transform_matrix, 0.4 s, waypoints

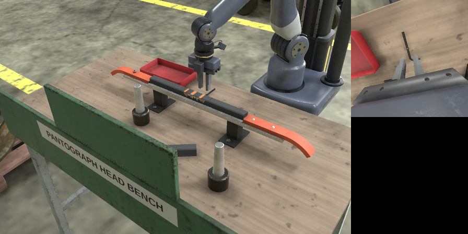R 372 -177 52, -1 0 -100, -4 100 0, 22. Base. Camera 1292 498 744, -60 -54 -59, -64 76 -5
matrix: -0.999 -0.040 -0.011 0.372 -0.040 0.999 0.003 -0.177 0.011 0.004 -1.000 0.052; gripper: 0.022
base: 0.000 0.000 0.000

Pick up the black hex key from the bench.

matrix: -1.000 -0.001 -0.007 0.372 -0.002 1.000 0.002 -0.178 0.007 0.002 -1.000 0.027
